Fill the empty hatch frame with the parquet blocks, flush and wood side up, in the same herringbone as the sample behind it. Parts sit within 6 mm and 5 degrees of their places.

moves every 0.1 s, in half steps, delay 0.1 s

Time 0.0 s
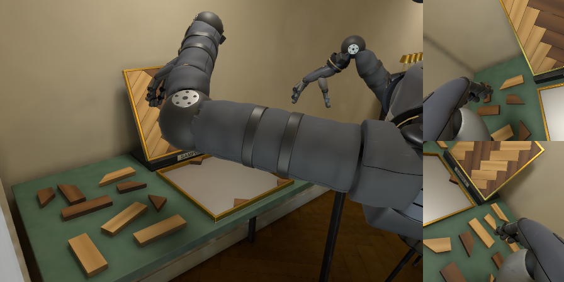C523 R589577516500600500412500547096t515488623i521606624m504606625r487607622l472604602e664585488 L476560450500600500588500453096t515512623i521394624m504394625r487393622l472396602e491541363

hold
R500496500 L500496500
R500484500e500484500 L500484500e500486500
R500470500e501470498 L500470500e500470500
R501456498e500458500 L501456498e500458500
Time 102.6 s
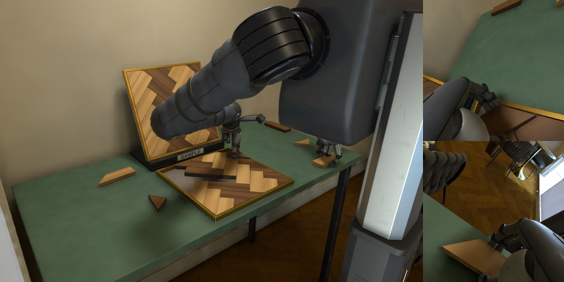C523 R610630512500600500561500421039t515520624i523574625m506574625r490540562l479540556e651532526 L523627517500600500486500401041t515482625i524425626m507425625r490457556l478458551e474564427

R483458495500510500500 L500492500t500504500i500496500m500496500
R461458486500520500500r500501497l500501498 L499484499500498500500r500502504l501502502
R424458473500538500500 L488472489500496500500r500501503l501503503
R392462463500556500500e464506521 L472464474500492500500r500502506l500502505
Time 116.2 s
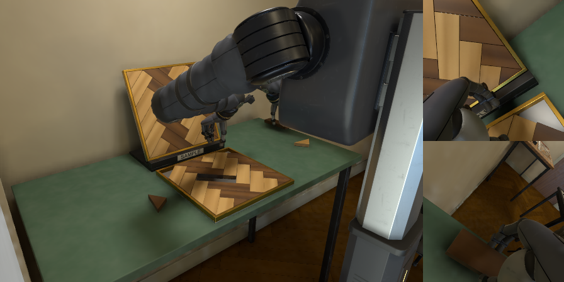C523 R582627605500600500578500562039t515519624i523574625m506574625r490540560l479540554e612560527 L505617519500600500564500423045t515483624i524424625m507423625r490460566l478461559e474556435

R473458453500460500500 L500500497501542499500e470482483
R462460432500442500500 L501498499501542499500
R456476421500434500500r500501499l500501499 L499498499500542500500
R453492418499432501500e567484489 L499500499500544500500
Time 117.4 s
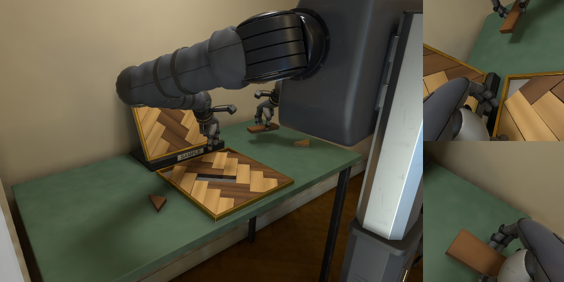C523 R556617560500600500457500590039t515519624i524574625m506574625r490542556l478542551e644552522 L500617512500600500471500404045t515483624i524424625m507423625r490460566l478461559e457542424

R454498423500432500500 L463500434500544500500
R453498421499432501500 L462500435499544499500
R454500423499434501500 L462500435499542499500
R454500423499434501500 L463500436500542500500
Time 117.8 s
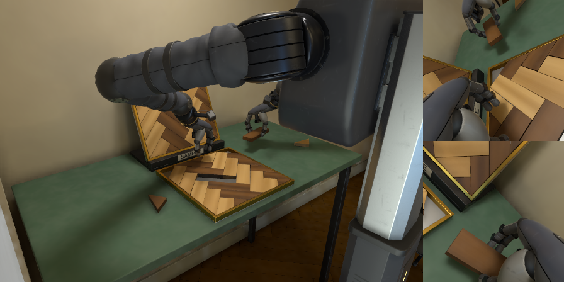C523 R547617545501600500423500564039t515519624i524574625m506574625r490542556l478542551e644551522 L493617500500600500446500416045t515483624i524424625m507423625r490460566l478461559e450537414

R454498423500432500500e471496517 L465500435500544500500e485510448
R453498421500432500500e464496518 L465500435500544500500e488508454
R453500424500434500500 L462500435500538500500e490504452
R454500423500434500500 L463502434497530500500
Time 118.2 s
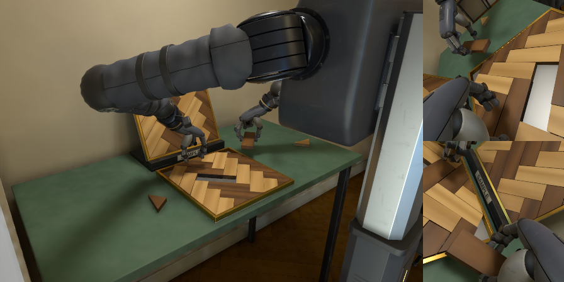C523 R536617526500600500401500513039t515519624i524574625m506574625r490542556l478542551e639550525 L484617484500600501421501439045t515483624i524424625m507423625r490460566l478461559e446538402

R454500423500432500500 L465502435497522500500
R454498423499432501500 L465500435500516500500
R454498423500432500500 L462504435500510500500
R454498420500432500500 L462508435
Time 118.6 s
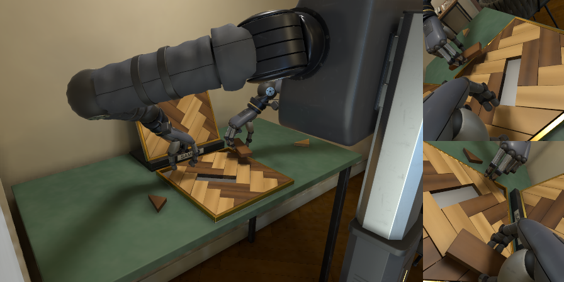C523 R527617512500600500404500471039t515519624i524574625m506574625r490542556l478542551e627553529 L478617472500600500413500451045t515483624i524424625m507423625r490460566l478461559e444539391

R453500421500432500500 L462512435e496492445
R454500423500432500500 L465516435e498490446
R454500423500432500500 L465520435
R454502423500432500500 L466524436
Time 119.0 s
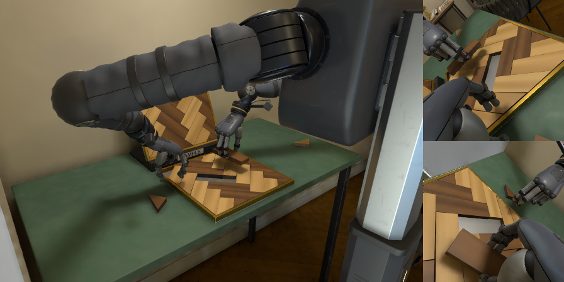C523 R516617493500600501435501424039t515519624i524574625m506574625r490542556l478542551e608556530 L469620456500600500412500452045t515483624i524424625m507423625r490460566l478461559e444537379

R453514421500434500500 L468522446
R456526424500436500500 L476520459
R468530443500452500500 L482518470
R480526465499470501500t500514498m501493499r500501500 L488516478
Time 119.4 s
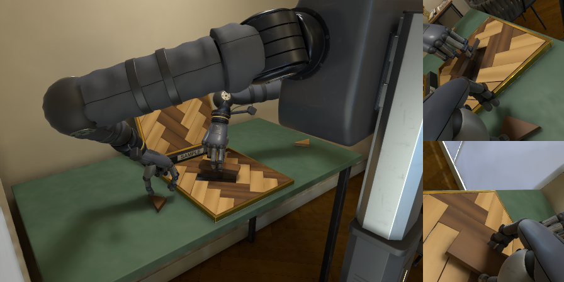C523 R506621477500600500478500403039t515519624i524574625m506574625r490542556l478542551e585561524 L463625446500600500412500452045t515483624i524424625m507423625r490460566l478461559e445538370

R492516485499486501500 L495508487
hold
hold
hold
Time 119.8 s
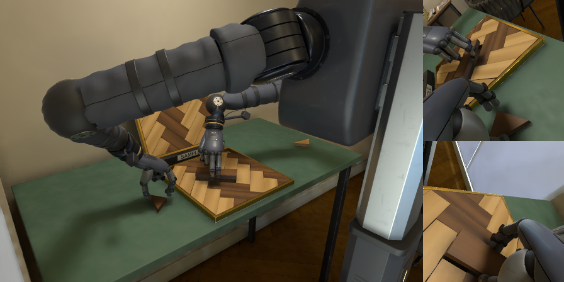C523 R505624474500600500487500401039t515519625i524573625m507574626r490543556l478542551e578562520 L461626443500600500412500452045t515483624i524424625m507423625r490460566l478461559e445538368

R499506501500502500500 L499512501
R499512501 L499522501t500496500i500504500m500504500
R500514500500502500500 L500526500t500488500i500512500m500512500
R500510500 L500520500t500488500i500512500m500512500
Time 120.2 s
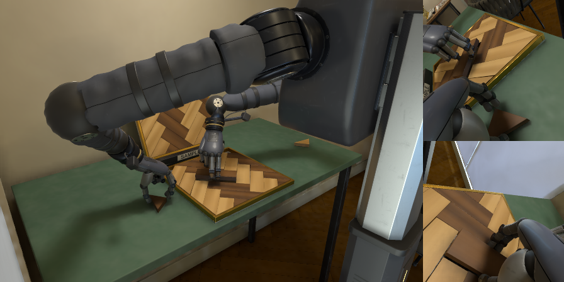C523 R504626474500600500486500401039t514519625i524573625m507574626r490543556l478542551e578563520 L461629444500600500412500452040t515481624i524426625m507426625r490460566l478461559e445540369

L500512500t500499500i500500499m499500500
R500502500t501511498i499495499m499495498 Lt501493498i499500499m500500498r500500499l501500499
Rt500504500i500498500m500498500 Lt501487497i498503499m500502498r500500497l501500497
R500502500t500499500i500501500m500501500 Lt501486497i499506499m500505498
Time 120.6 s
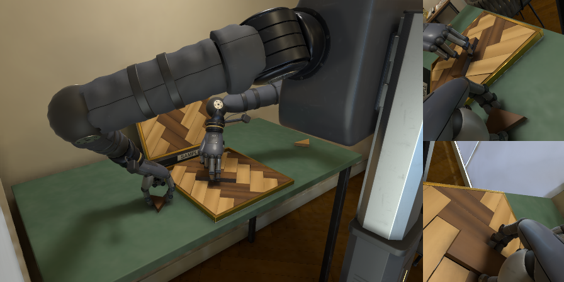C523 R504627474500600500485500401040t515519625i524574625m507574626r490543556l478542551e579564519 L461631444500600500412500452034t515477624i524429625m506429625r490460565l479461559e446541370

Rt500498500i500502500m500502500 L501496501t501486497i499509498m500508498r500500497l501500497
Rt500497500i500503500m500503500 L501490501t501487497r500500497
R500492500t500496500i500504500m500505500 L500476500r500500497l500500498e496484496
R503484503t500499500i500501500m500502500r500499502l500499501 L501464501r500500497l500500498e494476492
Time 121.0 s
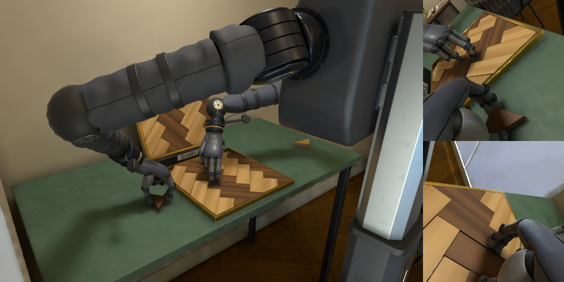C523 R504627474500600500485500401044t514517625i524576625m507576626r490543556l478542551e579564519 L461631444500600500412500452032t515477624i524429625m506430625r490460562l479461556e446541369

R513472512 L507462510500496500500
R529464524t500502500m500498500r500498506l500499504e528476529 L518464525500492500500t501486497m500506499r500499498l500499498
R557462547r500499504l501499503 L532464548500484500500
R582468567l501499506 L542466566500480500500
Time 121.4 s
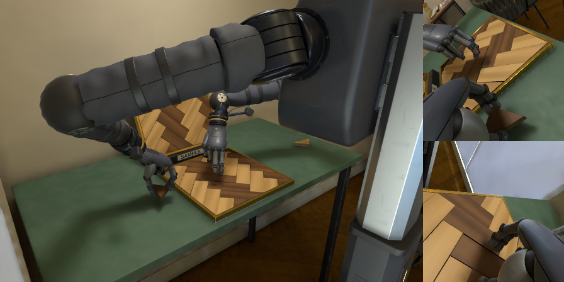C523 R509621478500600500486500401046t515516625i524577625m507578626r490541560l478540553e582561522 L463622447500600500414500449032t515477624i524430625m506430625r491460558l479460553e444537369

R594480575r500500502l501500503 L551474577500476500500m500506498r499499498l500499499
R595494577m499500500l500500503 L556482584500474500500e494496560
R594500575r500500502 L557490585500472500500e496494570
R594502575r500500502l500500502 L554496586500472500500r500498499l500499499e500498574
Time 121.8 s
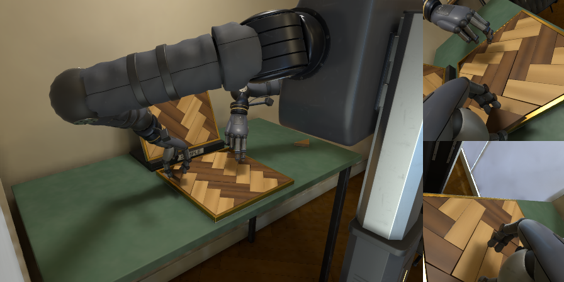C523 R528617494499600500485500401046t515516625i524577625m506577626r490541563l478540558e602556530 L475617464500600499425500434032t515477624i524430625m506430625r490459557l478459552e443536378

R592500577r500500502l501500501 L556500584501474499500e505500578
R592500577r500500502 L556498584503474500500e509498582
R594500575501494499500 L556498584501472501500
R594500575501488499500r500499501 L556498584500472500500
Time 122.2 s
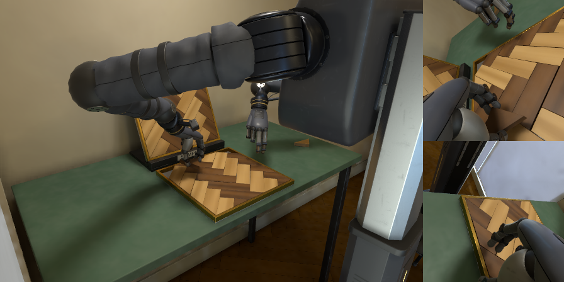C523 R546617508499600500485500401046t515516625i524577625m506577626r490541565l479540559e621549532 L485617480500600500437500422032t515477624i524430625m506430625r490457556l478458551e444536395

R592500577501476499500 L556500584500472500500
R592502577499468499500e535470500 L556500584500472500500
R592500574499462499500 L556500587501472499500
R594500575501460499500 L554500586501472499500
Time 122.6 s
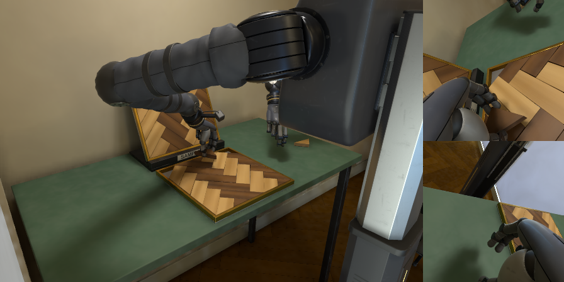C523 R568617526499600500504500400046t515516625i524577625m506577626r490540566l479540559e633543531 L499617500500600499456499410032t515477624i524430625m506430625r490457556l478458551e450538413

R594508575501462499500 L556504584501472501500
R592516577501462499500 L556510581501472501500e561532573
R591528576501460499500 L553520579500474500500
R588536573501462499500 L545524572500476500500
